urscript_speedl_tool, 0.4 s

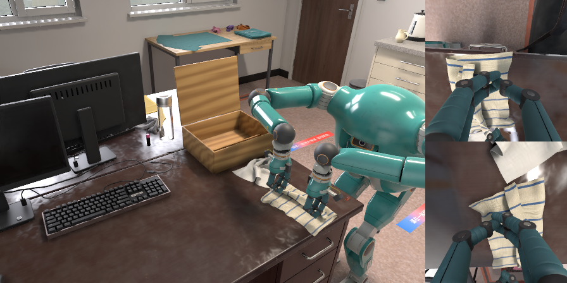R 244 757 941, 1 100 1, 83 -1 56, 0, tips 0 -1 142, 12 0 145, -12 3 146. L 344 758 816, -1 100 0, -83 0 -56, 0, tips 0 1 142, 12 0 144, -12 0 145. Base. Camera 810, 0 51 86, 100 -1 0

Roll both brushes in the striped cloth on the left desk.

speedl(in_tool([-0.006, -0.011, 0.003, 0.00, 0.00, -0.06]), a=5) # right
rq_move(223) # right
set_thumb([0.000, -0.032, 0.001]) # right
set_index([0.000, 0.031, 0.001]) # right
set_middle([0.000, 0.029, 0.003]) # right
speedl(in_tool([-0.002, 0.007, 0.003, 0.00, 0.00, 0.00]), a=5) # left
rq_move(219) # left
set_thumb([0.000, 0.033, 0.002]) # left
set_index([0.000, -0.031, 0.002]) # left
set_middle([0.000, -0.031, 0.002]) # left
set_base([0.000, 0.000, 0.000])
